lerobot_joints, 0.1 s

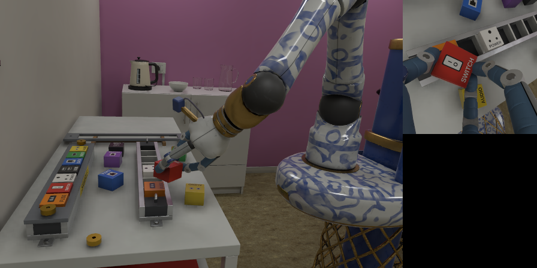R joints -43 28 -12 110 124 -50 35, 543 102 964, 47 -54 -70, -78 -62 -5, 31, tips 0 -49 148, 9 6 147, -9 7 147. Torso joints 510. Base. Camera 679 726 1214, -28 -92 -28, -96 27 6
{"j1.pos": -42.7, "j2.pos": 28.1, "j3.pos": -12.0, "j4.pos": 109.7, "j5.pos": 124.3, "j6.pos": -50.3, "j7.pos": 35.2, "grip.pos": 22, "thumb_x.pos": 0.0, "thumb_y.pos": -48.9, "thumb_z.pos": 148.1, "index_x.pos": 9.1, "index_y.pos": 6.4, "index_z.pos": 147.3, "middle_x.pos": -8.7, "middle_y.pos": 6.7, "middle_z.pos": 147.2, "t1.pos": 510.2, "forward.pos": 0.0, "left.pos": 0.0, "turn_left.pos": 0.0}

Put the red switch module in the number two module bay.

{"j1.pos": -39.9, "j2.pos": 35.5, "j3.pos": -12.5, "j4.pos": 97.1, "j5.pos": 134.5, "j6.pos": -62.6, "j7.pos": 37.7, "grip.pos": 11, "thumb_x.pos": 0.0, "thumb_y.pos": -38.9, "thumb_z.pos": 147.2, "index_x.pos": 6.2, "index_y.pos": 0.3, "index_z.pos": 144.6, "middle_x.pos": -6.1, "middle_y.pos": 0.4, "middle_z.pos": 144.7, "t1.pos": 510.2, "forward.pos": 0.0, "left.pos": 0.0, "turn_left.pos": 0.0}
